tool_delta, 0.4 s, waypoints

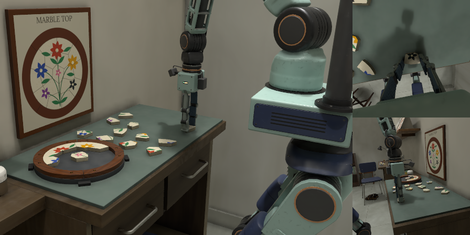R 59 429 1271, 0 100 1, 42 0 91, 50. Base. Camera 468, 1 31 95, 100 -4 0

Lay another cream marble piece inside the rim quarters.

R500500466500500500494
